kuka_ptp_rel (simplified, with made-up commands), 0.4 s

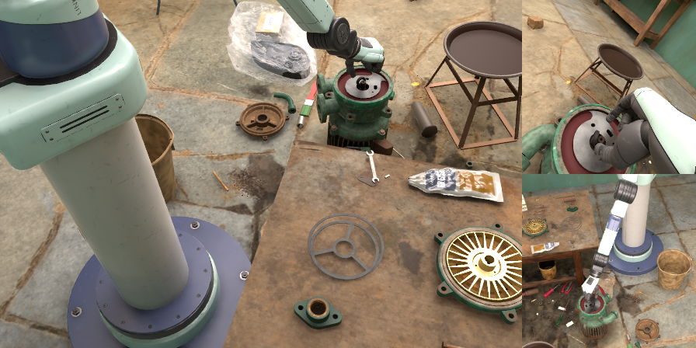R joints -16 110 -21 42 6 -13 38, 713 83 348, 15 14 -98, 97 -20 12, 22, tips 15 21 124, 15 73 125, 6 44 74, -10 40 66, -21 39 60. Camera -54 -648 1187, 32 55 -77, 82 -57 -6

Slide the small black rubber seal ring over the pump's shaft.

PTP_REL {A1 0.20, A2 2.27, A3 -1.15, A4 -3.64, A5 2.46, A6 1.14, A7 -0.06}
GRIP(22.4)
